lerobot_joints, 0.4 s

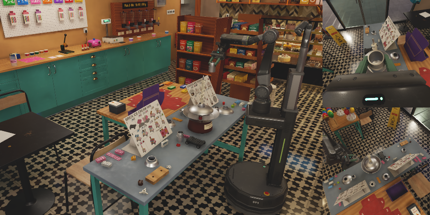R joints 15 8 82 54 83 95, 482 30 528, 33 74 -58, 91 -41 0, 47. Torso joints 531. Base. Camera 262 2199 1093, 26 -87 -41, -96 -29 0
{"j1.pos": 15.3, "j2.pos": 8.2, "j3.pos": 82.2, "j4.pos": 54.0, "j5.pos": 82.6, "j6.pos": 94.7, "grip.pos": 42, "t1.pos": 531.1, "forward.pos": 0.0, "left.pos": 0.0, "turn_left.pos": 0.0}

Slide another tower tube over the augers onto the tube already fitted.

{"j1.pos": -0.3, "j2.pos": 9.6, "j3.pos": 76.6, "j4.pos": 51.7, "j5.pos": 74.6, "j6.pos": 106.2, "grip.pos": 33, "t1.pos": 531.2, "forward.pos": 0.0, "left.pos": 0.1, "turn_left.pos": 0.0}
